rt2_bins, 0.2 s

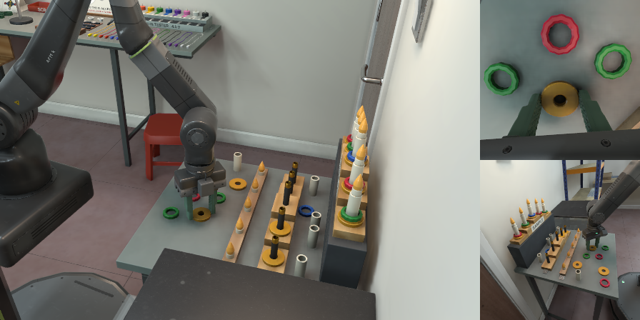R 163 -452 15, 0 0 -100, 74 -67 0, 47. Base. Camera -545 -816 680, 78 30 -54, 38 -93 4

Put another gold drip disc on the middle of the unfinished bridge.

0 129 127 145 128 128 128 156 128 128 128
